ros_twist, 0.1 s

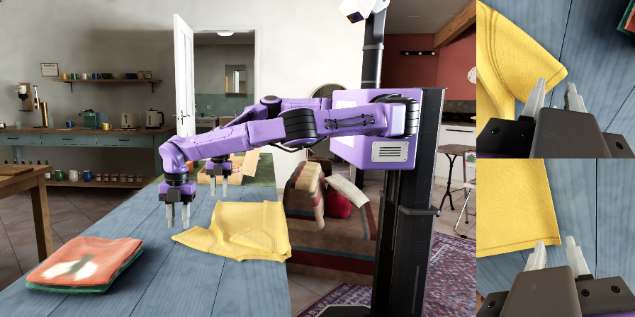R 581 -41 846, 0 0 -100, 100 -8 0, 33. L 682 254 843, -1 0 -100, 100 -9 -1, 32. Base. Camera 512 1115 1197, 0 -98 -19, -100 0 0

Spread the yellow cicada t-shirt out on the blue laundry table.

right_twist: {linear: {x: -0.001, y: 0.001, z: -0.054}, angular: {x: 0.00, y: 0.00, z: 0.00}}
right_gripper: {position: 0.033}
left_twist: {linear: {x: 0.005, y: 0.010, z: -0.053}, angular: {x: 0.00, y: 0.00, z: 0.00}}
left_gripper: {position: 0.032}
cmd_vel: {linear: {x: 0.000, y: 0.000}, angular: {z: 0.00}}
